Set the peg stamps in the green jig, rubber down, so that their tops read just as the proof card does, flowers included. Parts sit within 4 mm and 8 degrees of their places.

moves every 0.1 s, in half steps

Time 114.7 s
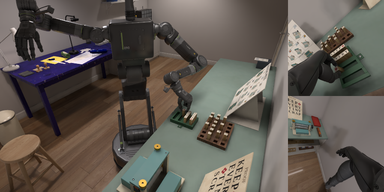C531 R375562451500600500513500401096t515488623i521606624m504606625r487607622l472604602e345541544 L558668477502600501416501555007t515469624i516439626m507455563r490458556l478458551e592619546

Lt500502500i500498500
hold
Li499498500m500501505r500500503l500501501
L502492500m500501504r500501504l501502505
L502480498m500501508r500500505l500501504
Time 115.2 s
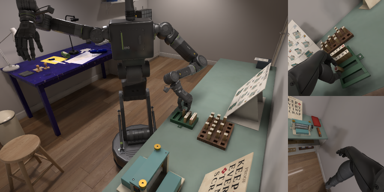C531 R375562451500600500513500401096t515488623i521606624m504606625r487607622l472604602e345541544 L558668477502600501416501555009t515471624i515436626m507456566r490458558l478460553e592619546

L506464489r500501505l500501503
L513450474r500500503l500500502
L525454447500502500500m499500502r500500502e506478466
L539474415500502502500m499500502r500500502l501500502e497478455
L549492389m500500502e489482447
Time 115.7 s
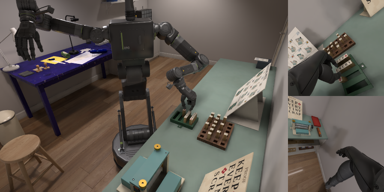C531 R375562451500600500513500401096t515488623i521606624m504606625r487607622l472604602e345541544 L562659467502600501417501555009t515471624i515436626m506457572r490459564l478460557e593615540

L553498379m500500502l500500502e479488442
L554498373498502502500r500501501l500500501e472486437
L554498373l500500501e467484434
L552502381496502501500r500501501e463482433
L549510389
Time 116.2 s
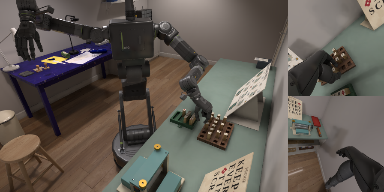C531 R375562451500600500513500401096t515488623i521606624m504606625r487607622l472604602e345541544 L575659437500600501417499556009t515471624i515436626m506457574r490460565l478460559e586612524

L539514411
L523512445498502500500
L512508476
L505502493
L504500501
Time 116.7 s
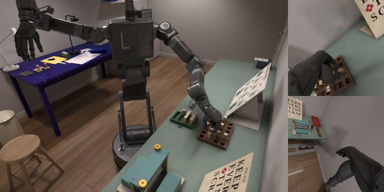C531 R375562451500600500513500401096t515488623i521606624m504606625r487607622l472604602e345541544 L581661424500600501418500557009t515471624i515436626m506457574r490460566l478460559e579609516

hold
hold
hold
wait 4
L501508504
L501518504
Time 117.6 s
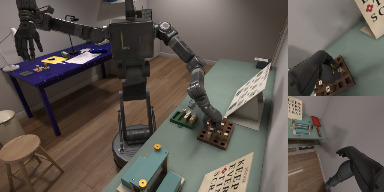C531 R375562451500600500513500401096t515488623i521606624m504606625r487607622l472604602e345541544 L581661424500600500418500557009t515471624i515436626m506457574r490460566l478460559e579610516

L501526504
L502526502
L502522500
L500514500
L502508502
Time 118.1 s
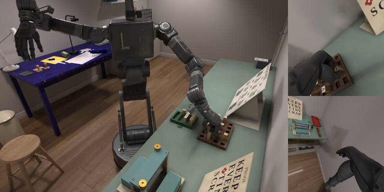C531 R375562451500600500513500401096t515488623i521606624m504606625r487607622l472604602e345541544 L581668424500600500418500557009t515471624i515436626m506457574r490460566l478460559e578612516

hold
hold
Lt500498500i500504500
Lt500495500i501506500
Li501507500
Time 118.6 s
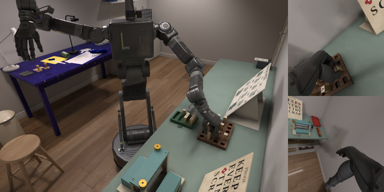C531 R375562451500600500513500401096t515488623i521606624m504606625r487607622l472604602e345541544 L581668425500600500418500557006t515469624i515439626m506457574r490460566l478460559e578612516

Lt500496500i501507500
Lt501497499i501506498
Lt501492497i501510496m500500498r500499498l501500498
L502498502t501487496i502512495m500500497r500500497
L502488500m500500497r500500497l501499497
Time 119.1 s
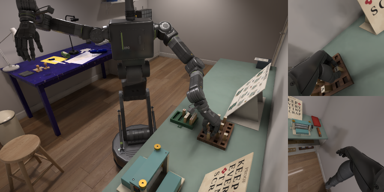C531 R375562451500600500513500401096t515488623i521606624m504606625r487607622l472604602e345541544 L581668425500600500418500557004t515468624i516442626m506457572r490460564l479460558e578612516

L502474500t501486496i502512496m500500497r500500497
L502446502m500500497r500500497l501500498
L499424506m500500497r500500497l500500498
L491420517e528476505
L482436534m500500497r500499497l500500498
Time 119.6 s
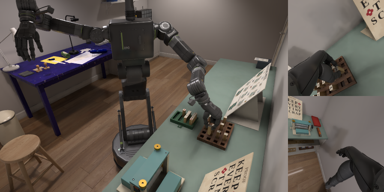C531 R375562451500600500513500401096t515488623i521606624m504606625r487607622l472604602e345541544 L580655425500600500418500557004t515468624i516442626m506456568r490460560l479460554e582608517

L467464563
L451484587m500500497r500499497l500499498
L442498604502500500500
L437500609t502487496m500500497r500499498l500499498
L435502611e519518546
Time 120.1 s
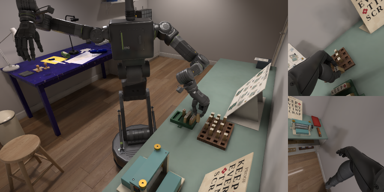C531 R375562451500600500513500401096t515488623i521606624m504606625r487607622l472604602e345541544 L568650445501600500418501557004t515468624i516442626m506456564r490459557l478459552e588612528

L435502609502500500500e514516539
L442502602m500499499r499498500e507516534
L446506590504500501500e499520528
L465518565e496518522
L481534541e497516520
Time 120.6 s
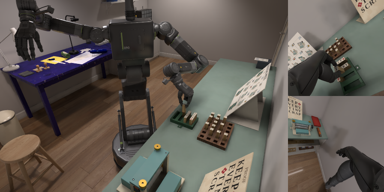C531 R375562451500600500513500401096t515488623i521606624m504606625r487607622l472604602e345541544 L554652468501600500418501557004t515467624i516442626m507455562r489457556l478458551e590616536

L500548526
L511550520
L512540514
L507524509
L503508505
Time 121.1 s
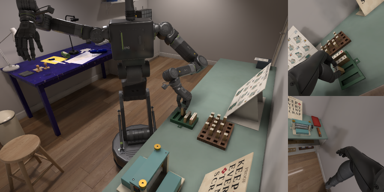C531 R375562451500600500513500401096t515488623i521606624m504606625r487607622l472604602e345541544 L555662473501600501418500557004t515467624i516442626m507455562r489457556l478458551e591618541

hold
L502500500
hold
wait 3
L506502501500498502500
L510504504501496504500
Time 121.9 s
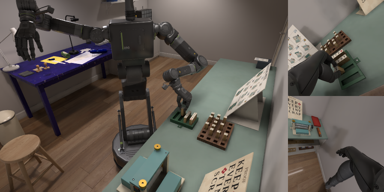C531 R375562451500600500513500401096t515488623i521606624m504606625r487607622l472604602e345541544 L556662473500600501418499557004t515467624i516442626m507455562r489457556l478458551e591618542

L510508504
L506510503
L502512500
L502512500
L502512500
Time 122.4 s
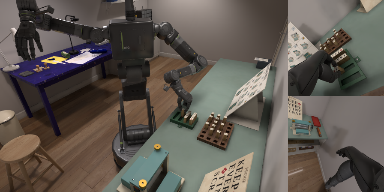C531 R375562451500600500513500401096t515488623i521606624m504606625r487607622l472604602e345541544 L556665474499600502417498556004t515467624i516442626m507455562r489457556l478458551e591619543

L502512502
L502510502
L500510502498500498500
L500508502
L500506502498500498500
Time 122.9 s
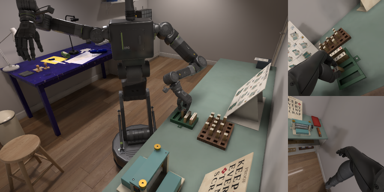C531 R375562451500600500513500401096t515488623i521606624m504606625r487607622l472604602e345541544 L556668474500600501417499556004t515467624i516442626m507455562r489457556l478458551e591620544

L502504500
L502502500
hold
hold
Lt501491498i501509497
Lt500497499i500503499
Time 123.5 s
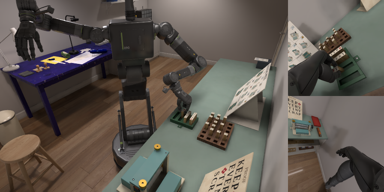C531 R375562451500600500513500401096t515488623i521606624m504606625r487607622l472604602e345541544 L556668474500600501417500556004t515468624i516442626m507455562r489457556l478458551e591620544

Lt500501500i500499500
Lt500501500i500499500
Lt500502500i500498500
Lt500502500i500498500
Lt500503500i499497500
Lt500501500i499496500m500500502r500501502l500501501
